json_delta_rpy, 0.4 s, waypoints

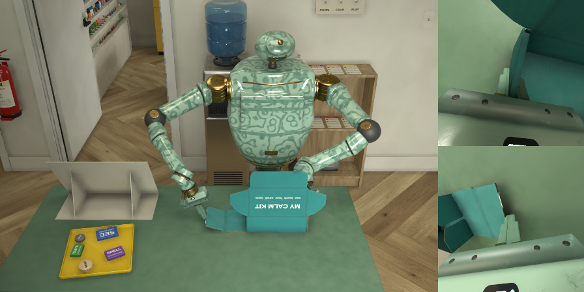R 438 -291 807, 6 40 -92, 0 -92 -40, 0. L 453 125 807, 42 0 -91, 0 -100 0, 9. Base. Camera 1961 -134 2002, -87 -5 -49, -4 100 -3

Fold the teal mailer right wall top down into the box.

{"right": {"position": {"x": 0.3, "y": 63.9, "z": 45.9}, "rotation": {"roll": 13.3, "pitch": -2.6, "yaw": -2.6}, "grip": 0.18}, "left": {"position": {"x": -0.4, "y": -1.4, "z": -5.4}, "rotation": {"roll": -0.4, "pitch": -0.2, "yaw": -0.3}, "grip": 0.07}, "base": {"forward": 0.0, "left": 0.1, "turn_left": 0.0}}
